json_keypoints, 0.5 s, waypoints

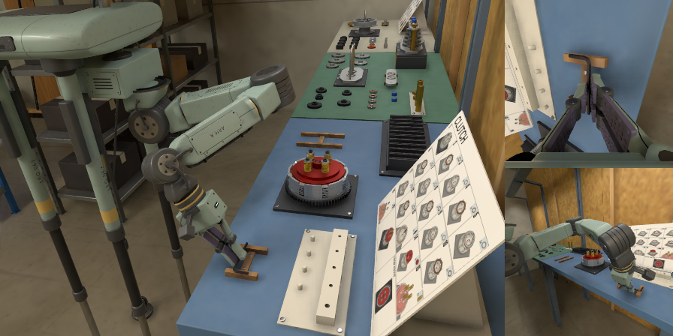R 561 -305 28, 53 3 -84, -85 -1 -53, 5. Base. Camera 834 -919 605, -29 82 -49, 95 29 -8
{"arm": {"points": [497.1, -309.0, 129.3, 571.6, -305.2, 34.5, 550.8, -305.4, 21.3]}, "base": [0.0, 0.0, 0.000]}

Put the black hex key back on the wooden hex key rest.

{"arm": {"points": [497.2, -308.7, 129.1, 577.8, -305.0, 38.1, 544.4, -305.5, 17.0]}, "base": [0.1, -0.3, 0.001]}
